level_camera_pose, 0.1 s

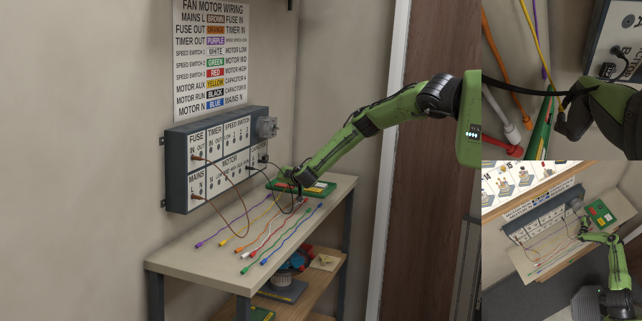R 214 588 1896, 34 48 81, -86 -18 47, 1, tips 18 34 106, 19 56 109, 6 44 64, -10 41 57. Base. Camera 647, 1 25 97, 100 -2 0
R553647724534548581414482547001t500500500i500500500m500500500r500500500 B500500500

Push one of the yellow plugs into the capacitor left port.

R563638720542535584419472552000t500507496i502490494m500501499r500501499
